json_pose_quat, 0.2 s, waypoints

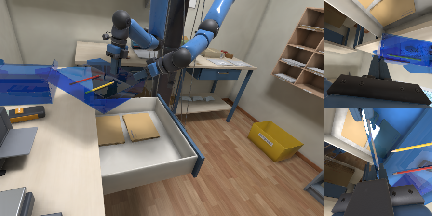R 242 -440 322, -2 -10 -99, 68 -73 6, 10. L 333 -353 336, -57 -58 -58, 68 -73 6, 5. Camera 1024 -554 629, -76 39 -52, 36 92 16
{"right": {"position": [0.242, -0.440, 0.322], "rotation": [0.045, 0.929, 0.366, -0.028], "gripper": 0.010}, "left": {"position": [0.333, -0.353, 0.336], "rotation": [0.193, 0.832, 0.314, -0.415], "gripper": 0.005}}

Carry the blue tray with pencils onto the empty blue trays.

{"right": {"position": [0.234, -0.445, 0.319], "rotation": [0.047, 0.931, 0.362, -0.028], "gripper": 0.000}, "left": {"position": [0.325, -0.357, 0.334], "rotation": [0.198, 0.831, 0.309, -0.418], "gripper": 0.000}}
